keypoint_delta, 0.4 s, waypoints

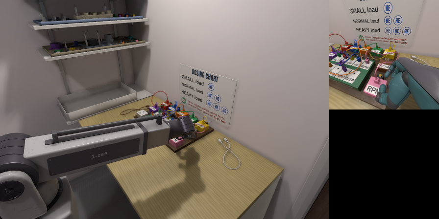R 63 595 783, -46 78 42, 79 13 60, 7, tips 17 29 104, 18 66 105, 7 36 86, -9 32 78, -18 32 70. Base. Camera 693, -1 49 87, 100 3 0

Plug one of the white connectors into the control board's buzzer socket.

R499481489503501503496499498t500499500i500500500m500500500r500500499l500500501 B500500500
